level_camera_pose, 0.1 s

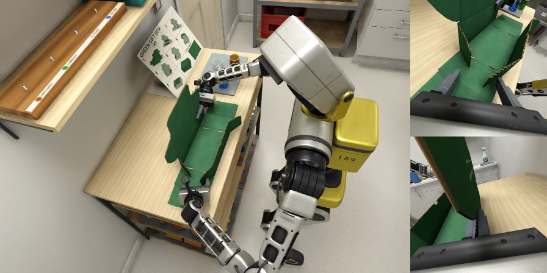R -163 964 773, -32 21 -92, -94 1 33, 3. L -164 1000 460, -4 61 79, 100 0 5, 80. Base. Camera 1892, -11 82 56, 99 13 0
R459741443468521408406501533003 L459750365496561579600500505080 B500500500

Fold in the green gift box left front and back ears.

R459741443468521407405500532000 L456750372507562579600500491071
